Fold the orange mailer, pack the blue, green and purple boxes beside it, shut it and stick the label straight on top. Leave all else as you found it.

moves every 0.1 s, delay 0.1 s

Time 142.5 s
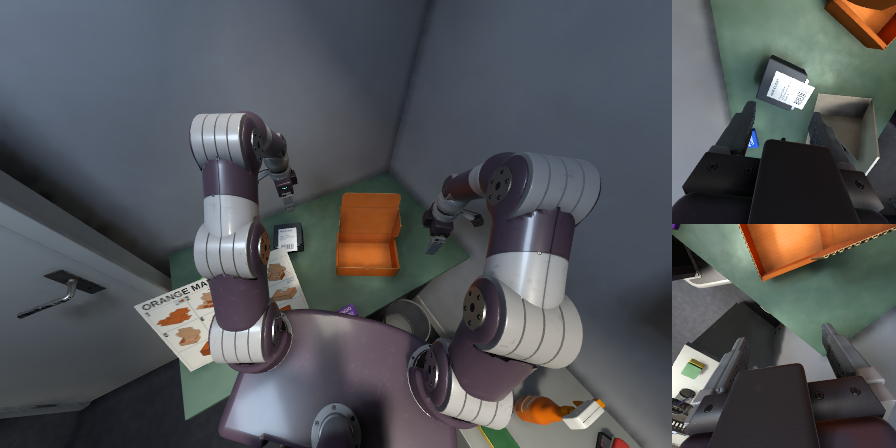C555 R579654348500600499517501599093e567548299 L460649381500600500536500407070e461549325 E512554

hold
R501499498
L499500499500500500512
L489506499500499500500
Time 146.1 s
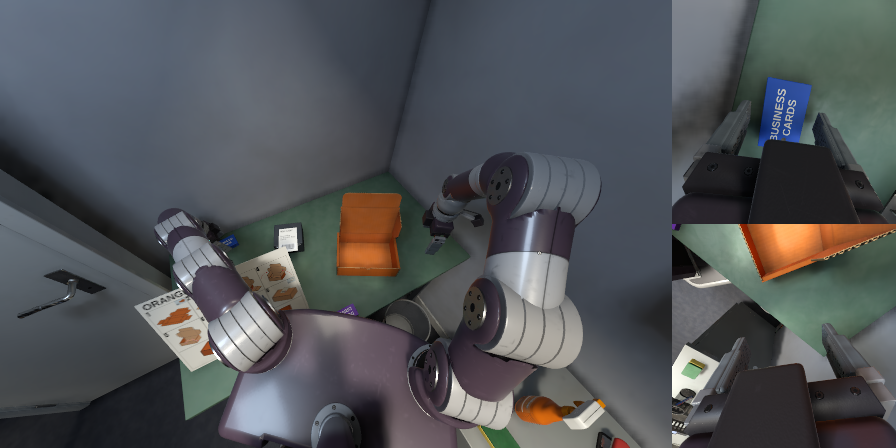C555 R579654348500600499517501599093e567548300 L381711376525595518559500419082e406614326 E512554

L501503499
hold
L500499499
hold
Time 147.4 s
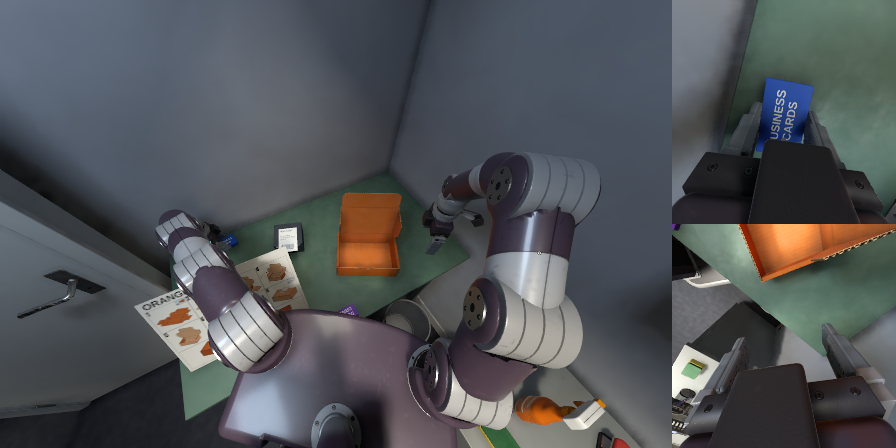C555 R579654348500600499517501599093e567548299 L382707376524595519559501419055e406609326 E512554

L535458495499498500500
L548463493498495500500
L552470492497493500500
L554473492496491500500
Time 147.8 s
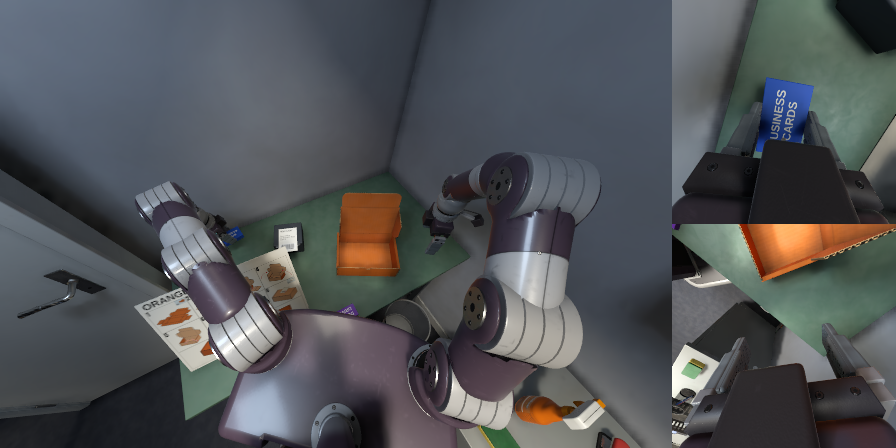C555 R579654348500600499517501599093e567548300 L398693374522596519564501423055e414584328 E512554

L555473493497491500500
L555473493497491500500
L555474492498491500500
L555474492498490501500
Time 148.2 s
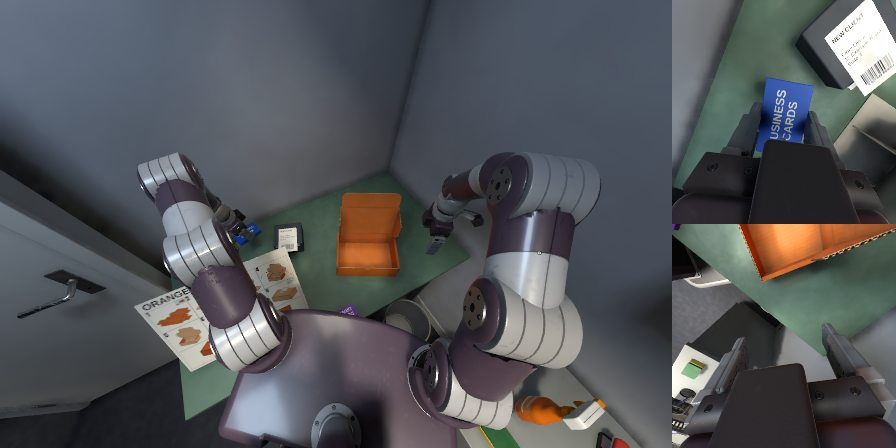C555 R578654348500600499517501599093e567548299 L420682372518597518574499433055e429568328 E512554

L555474493499490501500
L555474493499491500500
L554474493499491500500
L554474493499490500500
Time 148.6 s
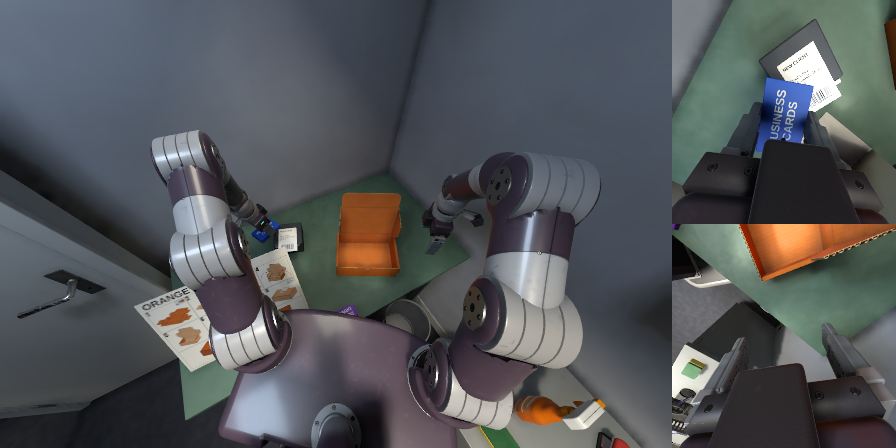C555 R578654348500600499517501599093e567548299 L442672369513597519583500444055e445555325 E512554

L554474493500490500500
L554474493500491500500
L555474494500491499500
L555474494500491499500
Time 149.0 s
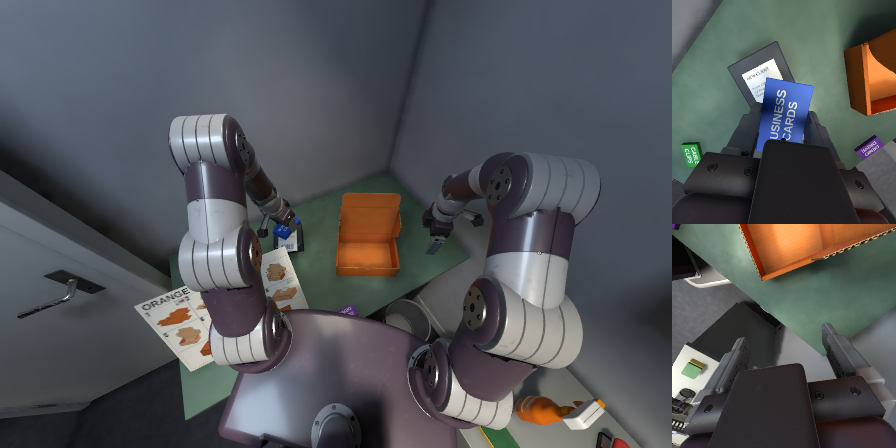C555 R578654348500600499517501599093e567548300 L463662367509597520590501456055e460545319 E512554

L555474493501490499500
L555475493501490499500
L555478492501491499500
L557483490501491499500
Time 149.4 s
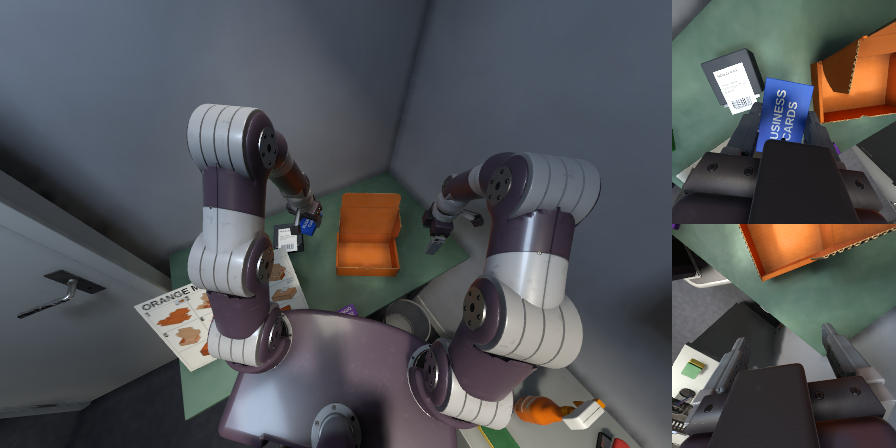C555 R578654348500600499517501599093e566548300 L485653364505597523595502469055e472539311 E512554

L558489487501490499500
L558499486502490499500
L556509485502491498500
L551523487502491498500
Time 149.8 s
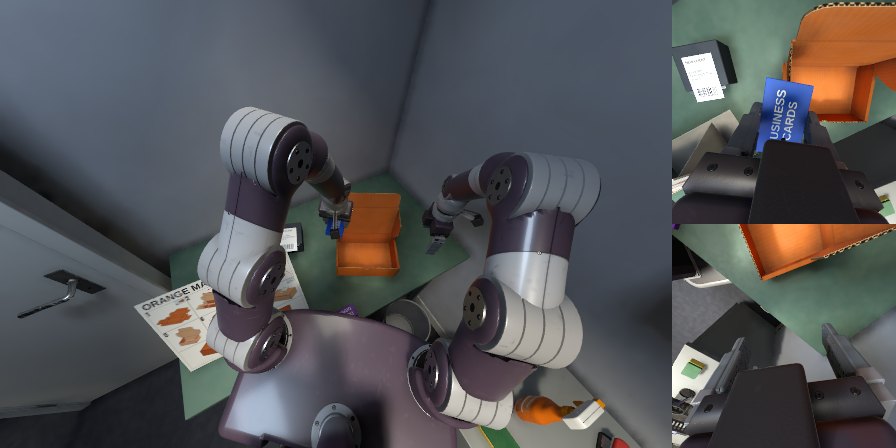C555 R578654348500600499517501599093e566548300 L508652359502597526598503483055e485541308 E512554

L544535489502491497500
L536544492503491497500e539533515
L530549495503491497500e537537516
L527552496502493498500
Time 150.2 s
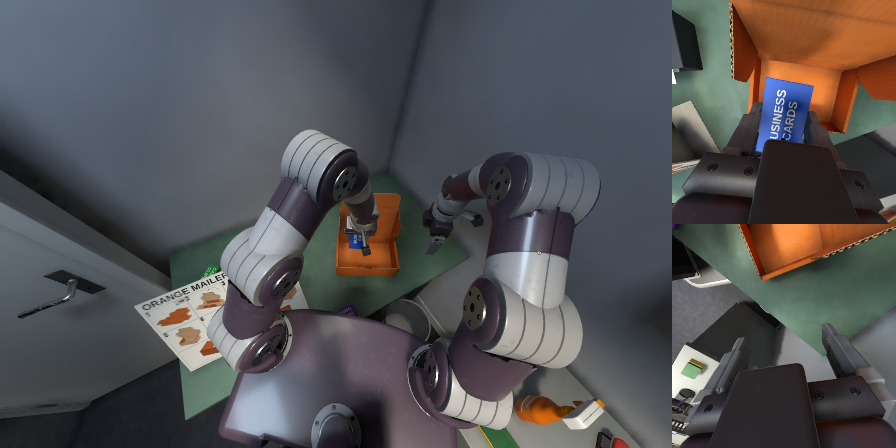C555 R578654348500600500517500599093e566549300 L524669357500596529600501496055e500553313 E512554

L526551496502496498500
L522541496
L515529497
L508515498
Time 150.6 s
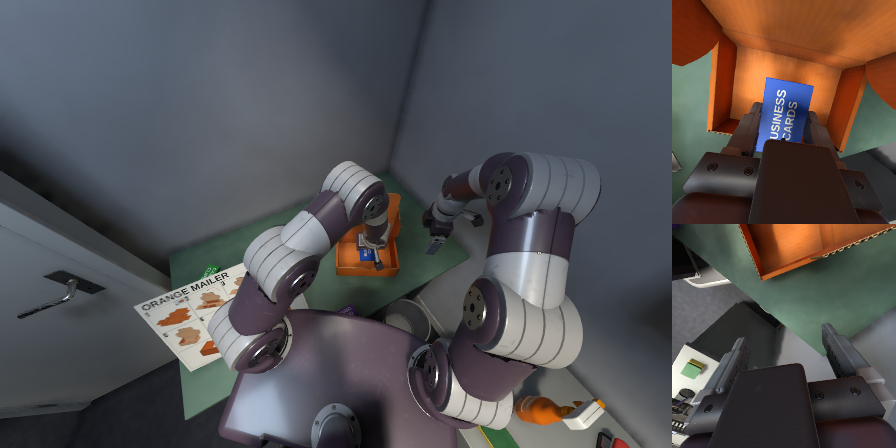C555 R578654348500600499517501599093e566548299 L532686355500595531600501500055e509566316 E512554

hold
hold
hold
hold
hold
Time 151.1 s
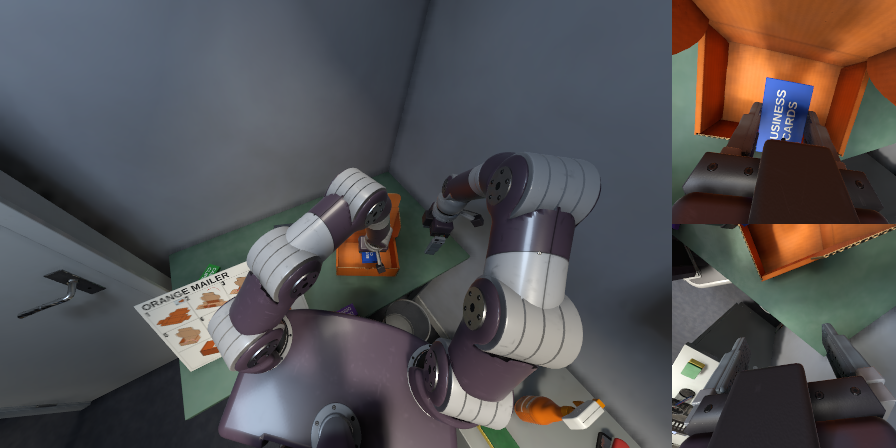C555 R578654348500600499517501599093e566548300 L533688355500595531600500499055e511570316 E512554

hold
L499498499
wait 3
L498508499500501500500
L498518499500502500500
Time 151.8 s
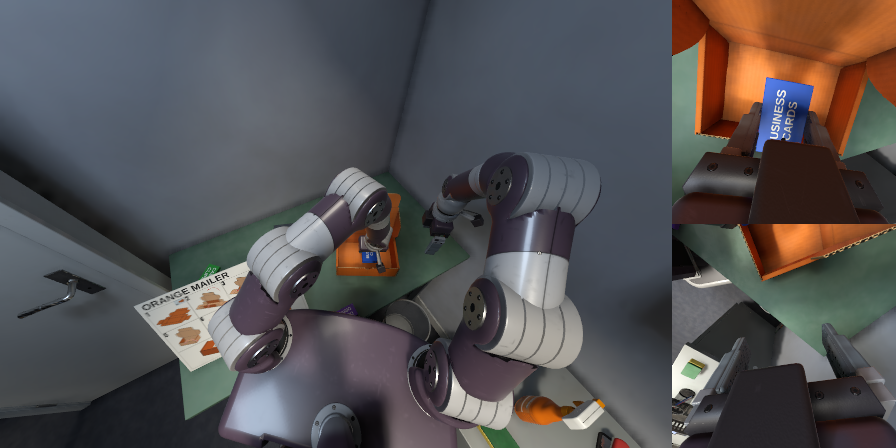C555 R578654348500600499517501599093e566548300 L533688355500595531600500499055e511571316 E512554

L498525500500502500500
L498528500500502500500
L499529500
L498529499
